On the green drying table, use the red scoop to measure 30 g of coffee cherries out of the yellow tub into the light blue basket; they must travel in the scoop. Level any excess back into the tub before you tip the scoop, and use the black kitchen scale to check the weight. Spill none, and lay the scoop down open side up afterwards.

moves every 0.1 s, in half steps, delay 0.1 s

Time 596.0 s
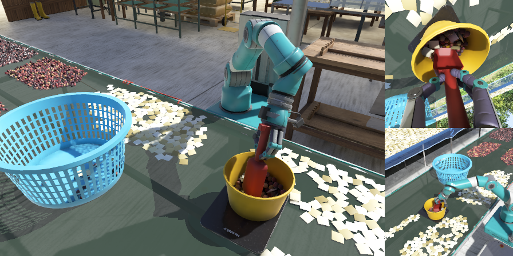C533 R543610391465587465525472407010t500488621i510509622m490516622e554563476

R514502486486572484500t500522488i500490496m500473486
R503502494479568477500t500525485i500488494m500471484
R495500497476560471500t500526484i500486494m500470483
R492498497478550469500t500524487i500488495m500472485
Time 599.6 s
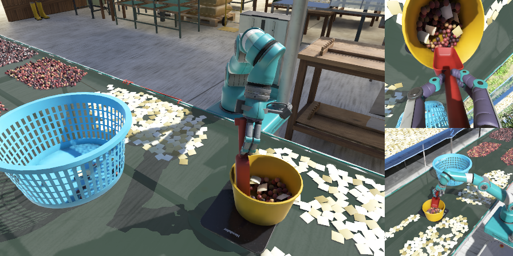C533 R528604389481592465507466406010t500488621i510509622m490516622e543568472

R456502502501496506500
R456502500501498506500t500523487i500488495m500472484
R460502499501496508500t500518491i500493497m500476487
R467500498501488510500t500517492i500494498m500476488
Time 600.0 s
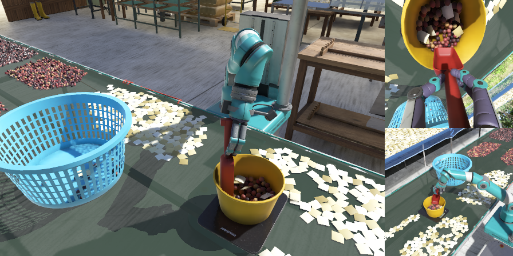C533 R519604389478591465511467406010t500488621i510509622m490516622e540569472

R489496495504470516500
R513494490507452523500
R533492487510440527500
R541492486510434529500
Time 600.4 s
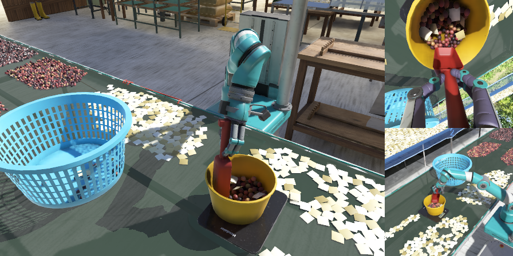C533 R520603387476589462543475413011t500487621i510509622m490516622e541568472

R539494491506430527500
R536498497502428526500t500521489i500492496m500474486
R531498502495428525500t500524487i500489495m500472485
R527500502491430523500t500526484i500487494m500470483
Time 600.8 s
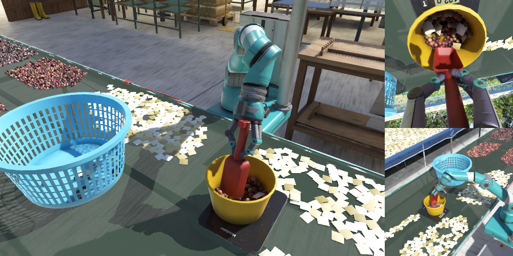C533 R528602386480585452583489446010t500487621i510509622m490516622e544561478

R520500501489430522500
R516500502489430522500
R512500502492442517500
R508500501494458513500
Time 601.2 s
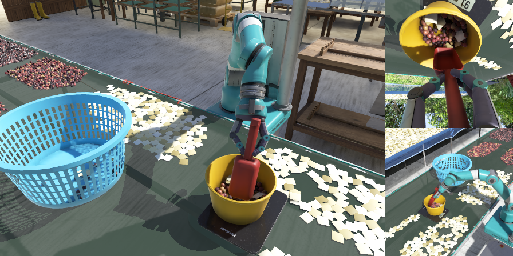C533 R532602386494580440600501490010t500488621i510509622m490516622e542555485

R504500499497478506500t500523487i500489495m500472484
Rt500518491i500493497m500476487
R500500500500498500500t500517492i500494498m500476488
hold
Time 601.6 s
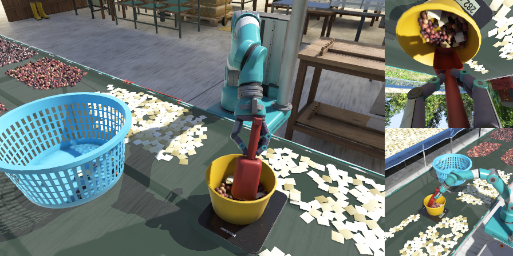C533 R533603386497578438600504500010t500488621i510510622m490516622e542554486

hold
hold
hold
R500520500
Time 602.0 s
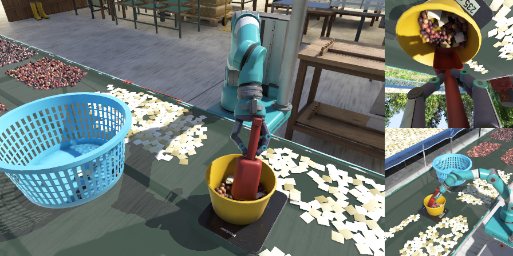C533 R533603385497579438600503500011t500487621i510509622m490516622e542554486

R500540500
R500544500
R498534502
R497520506502494498500
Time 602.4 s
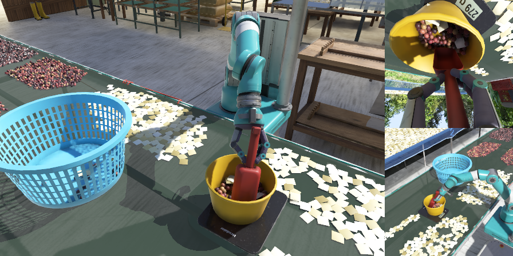C533 R533610386497578438600504500010t500487621i510509622m490516622e542555485

R493510511501486494500
R492506515503480492500
R491504519505476491500t500519490i500493497m500475487
R495502521507480491500t500518491i500494498m500476488
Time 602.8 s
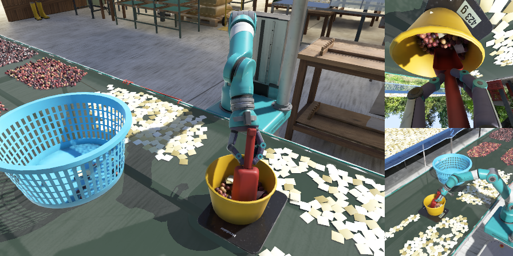C533 R531612389509579440599499513010t500487621i510509622m490516622e539554486

R500498516511486492500
R505494505522494495500
R503492495532500498500
R499492490538506497500
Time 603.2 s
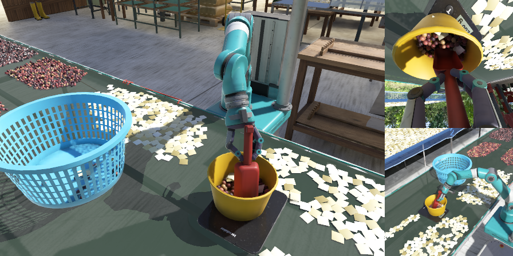C533 R532611390515586451598493518010t500487621i510509622m490516622e537558482

R497492490538510497500t500521489i500492496m500474486
R496496501528510498500t500524487i500490495m500472485
R497500510518510498500t500526484i500487494m500470483
R494496517510510499500t500524486i500489495m500471484
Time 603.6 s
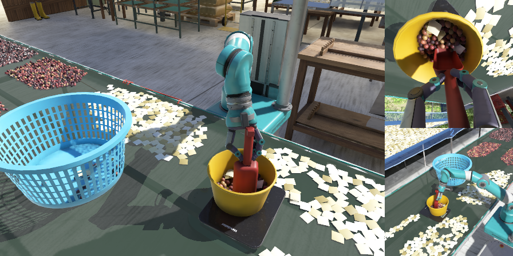C533 R531610390514594468599488510010t500488621i510509622m490516622e536569472

R492492517508510497500t500519490i500494497m500475487
R492490515506510497500t500517492m500476488
R492488515505510495500
R493490511505514493500
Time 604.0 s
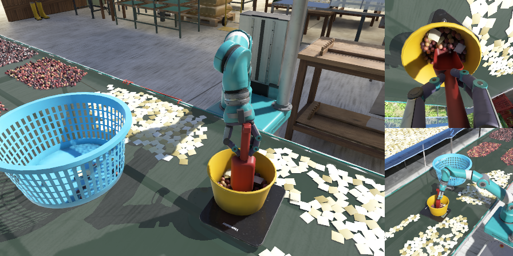C533 R530608393514594470599486502010t500487621i510509622m490516622e535568473

R493492509506520487500
R489494506505530475500
R482496504505538463500
R482498502506544457500
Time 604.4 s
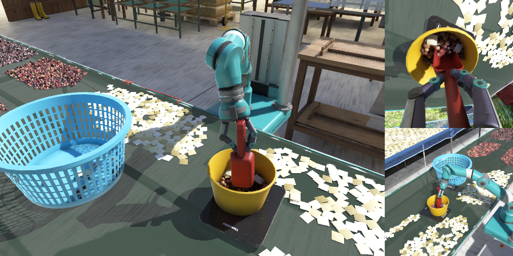C533 R528606395524592470594470482010t500487621i510509622m490516622e531569473

R486500500510548458500
R492500499514550466500
R497500496517550474500
R501502496519554475500
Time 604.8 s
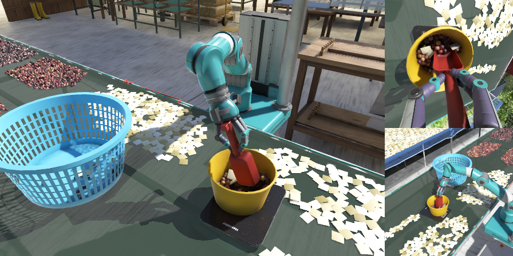C533 R526606394535588467571452448010t500487621i510509622m490516622e527570474

R501504496521556473500
R498504498522558469500
R492508499526558466500
R492508497525558464500
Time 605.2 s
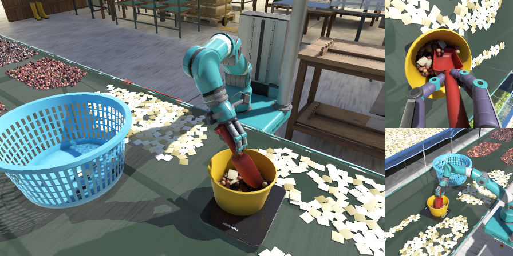C533 R525607394540585466533452418010t500487621i510509622m490516622e526571474

R491506495525556462500
R491506495523554465500
R491504495524550467500t500518491i500495498
R492502499522544469500
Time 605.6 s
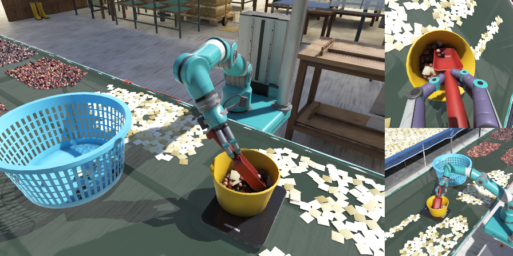C533 R524608393547580464487465407010t500487621i510509622m490516622e523573473

R492502503518538469500
R494502515506534473500
R500502528497534478500
R503502538489534479500t500519490i500493497m500475487
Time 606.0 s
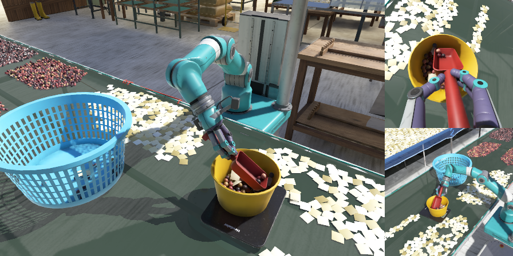C533 R523609395552573455458476412010t500487621i510509622m490516622e522565480

R505504540487534480500t500522487i500491496m500473485
R506506531490526483500t500521489i500492497m500474486
R504504518495514491500t500518491i500495498m500476488
hold
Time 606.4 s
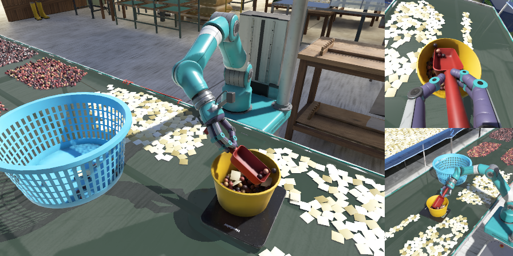C533 R524609401550563441440476424010t500488621i510509622m490516622e525555490

hold
R500500500
hold
R500502498502498498500
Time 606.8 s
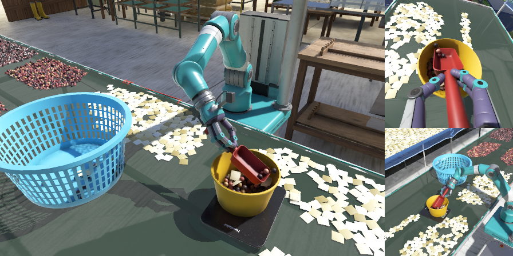C533 R524609401550563441440476424010t500488621i510509622m490516622e525555490

R499508494507496491500
R498512488512494482500
R498512488513494480500
R501510492510496483500
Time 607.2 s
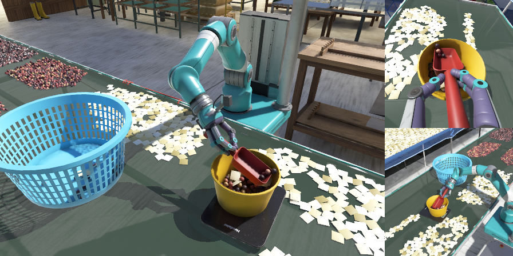C533 R524611399558562447441487420010t500488621i510509622m490516622e522560485

R502506500505500489500
R499502506499504494500
R492494513494506499500
R485488520492510501500
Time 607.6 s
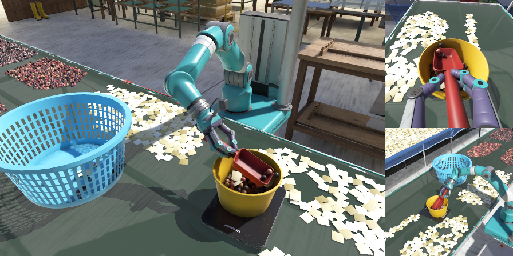C533 R523612400561559446439491421010t500488621i510509622m490516622e521561485

R477482527490514503500
R474478534486520504500
R477476537482528502500
R483476535480532501500
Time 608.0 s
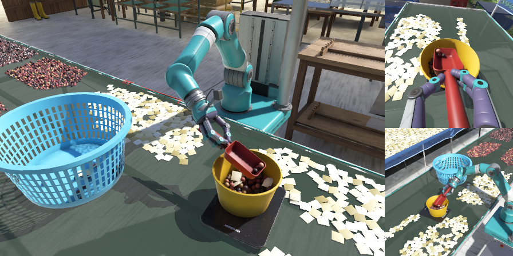C533 R518608406551554433429482432010t500488621i510509622m490516622e523552495

R490480528482530498500
R494486519488522498500
R497494508494512499500
hold
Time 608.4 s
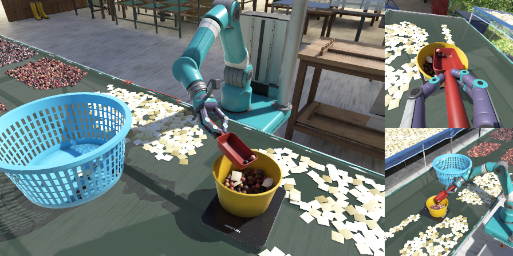C533 R517604410539546420418477447010t500488621i510509622m490516622e528547503

hold
hold
hold
hold
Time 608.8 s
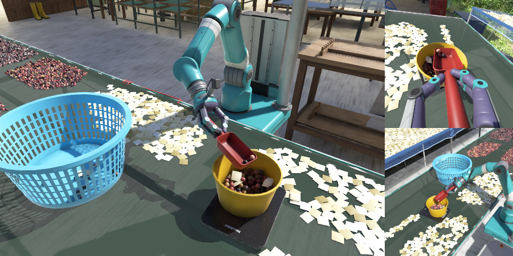C533 R517604410539546420418477447010t500488621i510509622m490516622e528547503

hold
hold
hold
hold
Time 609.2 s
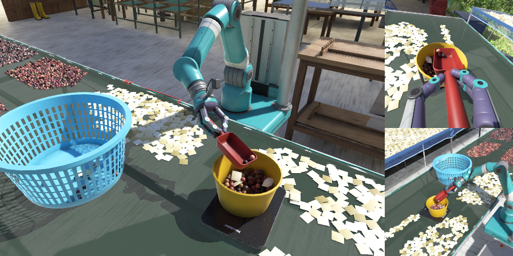C533 R517604410539546420418477447010t500488621i510509622m490516622e528547503

hold
hold
hold
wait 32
R490474501497504505500
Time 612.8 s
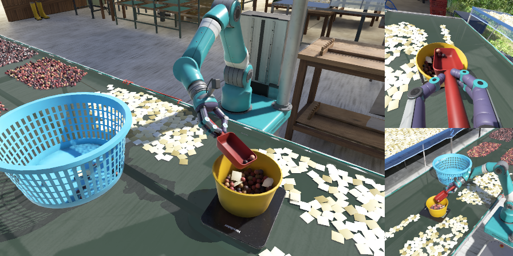C533 R517604410539546420418477447010t500488621i510509622m490516622e528547503

R476448501493508507500
R450430501493516511500
R423426498495522511500
R403430499497528510500
